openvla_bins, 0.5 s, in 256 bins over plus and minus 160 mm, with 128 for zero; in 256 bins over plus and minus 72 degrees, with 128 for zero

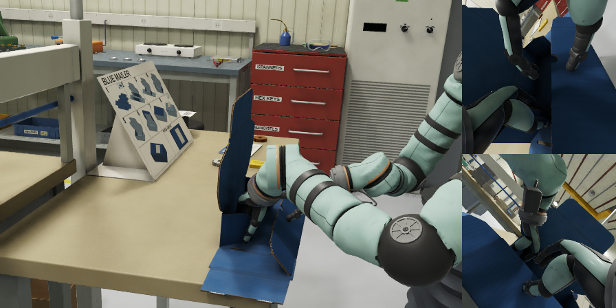R 102 111 1001, -65 72 25, -76 -63 -16, 36, tips 13 14 105, 17 62 105, 4 62 105. L 29 163 983, -18 96 23, 43 29 -85, 0, tips 11 -32 105, 18 -42 105, 4 -42 104. Base. Camera 1255, 4 -96 -29

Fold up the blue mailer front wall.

178 120 154 128 125 127 192 127 118 127 128 138 128 128 138 128 128 128 128 128 128 128 0 128 128 128 128 128 128 128 128 128 128 128 128
